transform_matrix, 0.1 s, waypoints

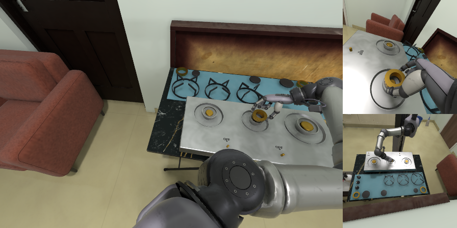R 113 -534 835, -4 41 -91, 99 12 1, 32, tips 13 9 104, 13 68 105, 5 37 53, -8 36 47. Base. Head -40 55. Camera 104 -49 1294, 44 -37 -82, -64 -77 0
matrix: -0.116 0.992 -0.040 0.113 0.904 0.122 0.410 -0.534 0.411 0.011 -0.911 0.835; gripper: 0.032; thumb: 0.013 0.009 0.104; index: 0.013 0.068 0.105; middle: 0.005 0.037 0.053; ring: -0.008 0.036 0.047
base: 0.000 0.000 0.000
head: -0.698 0.960

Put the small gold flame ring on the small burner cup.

matrix: -0.119 0.992 -0.036 0.112 0.911 0.124 0.394 -0.534 0.396 0.014 -0.918 0.827; gripper: 0.016; thumb: 0.015 0.030 0.101; index: 0.014 0.047 0.101; ring: -0.008 0.035 0.047
base: 0.001 0.000 0.000
head: -0.696 0.960
